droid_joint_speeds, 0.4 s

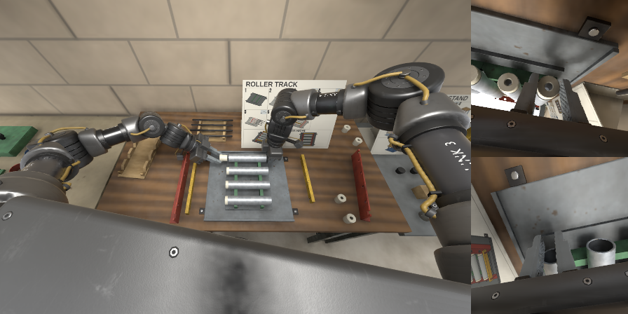R joints 90 4 -119 83 -61 3 70, 524 -63 49, 0 0 -100, -98 -17 0, 16. L joints 48 47 -68 103 -48 -1 49, 485 156 56, 12 -70 -71, 99 17 0, 31. Torso joints 820. Base. Head 10 57. Camera 119 13 662, 53 10 -84, 18 -98 0

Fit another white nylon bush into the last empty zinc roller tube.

[0.00, -0.01, 0.00, 0.00, 0.00, 0.00, 0.01, 0.85, 0.00, -0.01, 0.00, -0.01, 0.00, -0.01, 0.00, 1.00, 0.000, 0.000, 0.000, 0.000, 0.00, 0.00]
